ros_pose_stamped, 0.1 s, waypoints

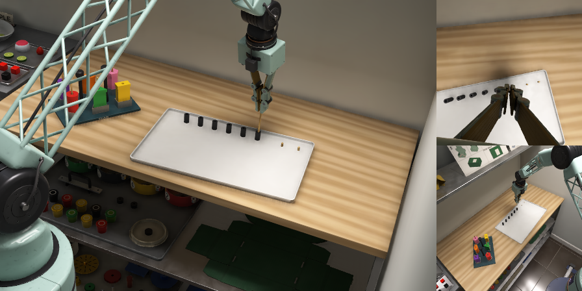R 910 -257 990, 19 -5 -98, -25 -97 0, 4. Base. Camera -691 -731 1987, 76 29 -57, 40 -91 7
pose: {position: {x: 0.9100, y: -0.2569, z: 0.9896}, orientation: {x: 0.987, y: -0.126, z: 0.100, w: 0.013}}
gripper: {position: 0.0038}
base: {forward: 0.0000, left: 0.0000, turn_left: 0.000}

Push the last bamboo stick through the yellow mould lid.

pose: {position: {x: 0.9078, y: -0.2428, z: 1.0538}, orientation: {x: 0.987, y: -0.126, z: 0.099, w: 0.013}}
gripper: {position: 0.0000}
base: {forward: -0.0001, left: -0.0002, turn_left: 0.000}
